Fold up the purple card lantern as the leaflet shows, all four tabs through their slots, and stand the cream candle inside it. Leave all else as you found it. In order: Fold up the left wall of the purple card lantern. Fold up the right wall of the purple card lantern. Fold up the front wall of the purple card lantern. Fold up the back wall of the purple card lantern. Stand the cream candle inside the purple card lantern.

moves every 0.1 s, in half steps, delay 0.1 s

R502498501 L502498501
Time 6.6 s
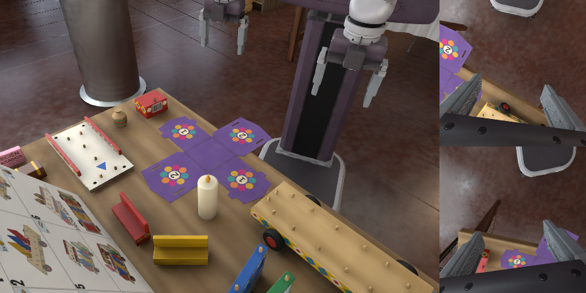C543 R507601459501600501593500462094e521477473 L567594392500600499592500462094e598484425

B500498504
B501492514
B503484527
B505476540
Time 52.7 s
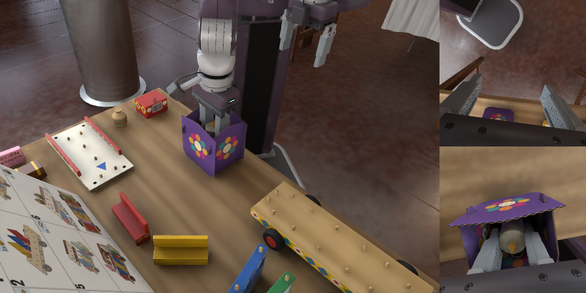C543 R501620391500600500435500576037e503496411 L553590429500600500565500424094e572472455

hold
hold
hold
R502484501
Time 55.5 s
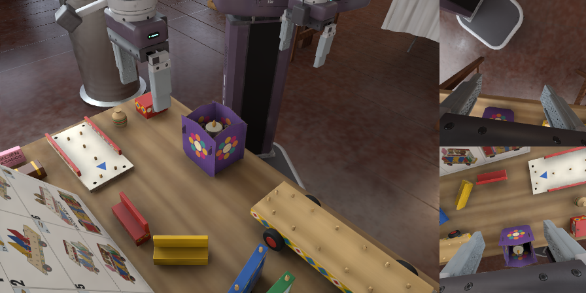C543 R472578368500600500435500576094e489479420 L553590429500600500565500424094e572472456

hold
hold
hold
hold
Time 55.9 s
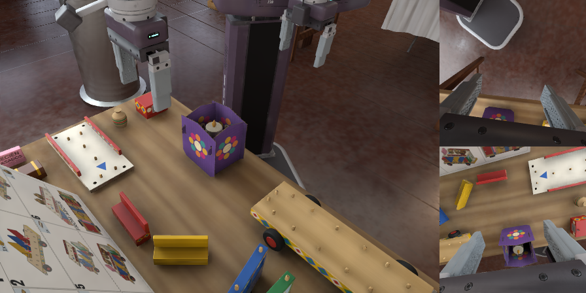C543 R472578368500600500435500576094e489479420 L553590429500600500565500424094e572472456

done
